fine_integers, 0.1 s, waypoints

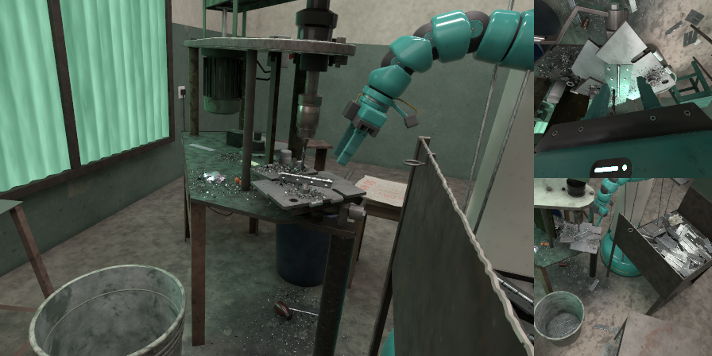R 26 -458 703, 6 -38 -92, 96 26 -5, 48. Camera 757 -403 898, -90 -28 -35, -32 95 7
2631,-45776,70261,17113,22544,-4012,4782

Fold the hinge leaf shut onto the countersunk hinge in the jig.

1868,-46198,70286,18016,21300,-4046,4782
